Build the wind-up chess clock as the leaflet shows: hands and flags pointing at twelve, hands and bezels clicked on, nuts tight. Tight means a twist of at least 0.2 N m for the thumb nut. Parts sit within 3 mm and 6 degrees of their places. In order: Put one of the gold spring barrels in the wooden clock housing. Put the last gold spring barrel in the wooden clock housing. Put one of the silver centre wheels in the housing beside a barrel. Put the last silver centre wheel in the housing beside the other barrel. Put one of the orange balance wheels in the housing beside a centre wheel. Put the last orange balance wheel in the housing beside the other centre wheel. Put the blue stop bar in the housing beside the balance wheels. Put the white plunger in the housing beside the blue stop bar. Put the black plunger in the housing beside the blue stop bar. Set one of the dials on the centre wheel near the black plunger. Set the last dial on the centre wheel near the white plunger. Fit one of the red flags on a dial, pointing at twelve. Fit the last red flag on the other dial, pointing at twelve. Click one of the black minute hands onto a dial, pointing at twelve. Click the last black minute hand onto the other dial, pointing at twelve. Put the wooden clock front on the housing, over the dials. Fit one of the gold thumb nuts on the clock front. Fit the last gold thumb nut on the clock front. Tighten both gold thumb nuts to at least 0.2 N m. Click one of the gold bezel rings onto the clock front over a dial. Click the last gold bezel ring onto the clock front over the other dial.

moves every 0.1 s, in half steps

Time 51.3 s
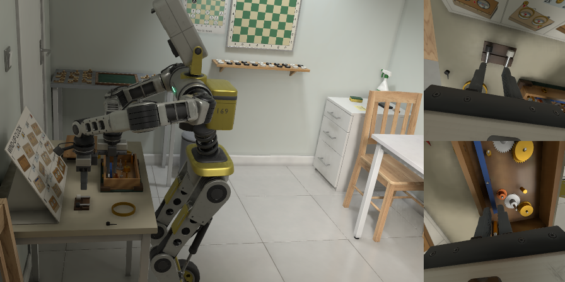C522 R420707651500600500598500521014e410656722 L406702603500600500479500598032e458618563

R460444524500500500514 L466550541
R435468540 L473540532
R419488549 L483524521
R414496552 L491510510
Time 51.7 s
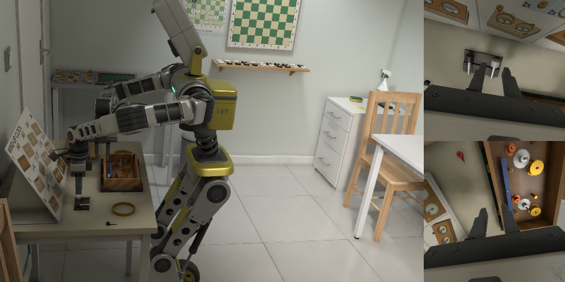C522 R410699657500600500598500521028e407650730 L400710609500600500479500598032e450623569

R414496552
R412494552
R414494552
R415496551
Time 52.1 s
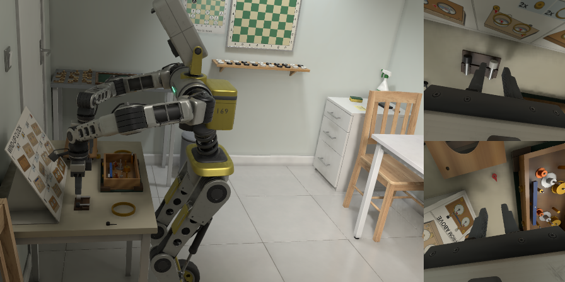C522 R389698669500600500598500521028e406647739 L400711610500600500479500598032e449623570

R427496543
R445496533
R468498521
R486500508
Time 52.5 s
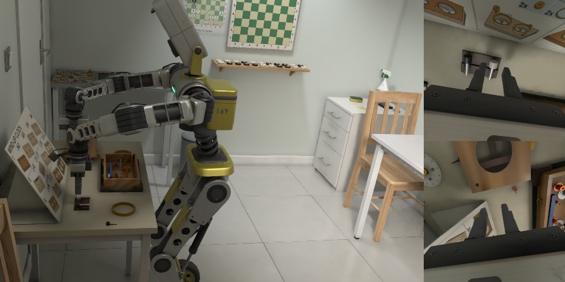C522 R377697677500600500598500521028e406645743 L400710610500600500479500598032e450623570

R496500502
hold
hold
L501500497
L503502497
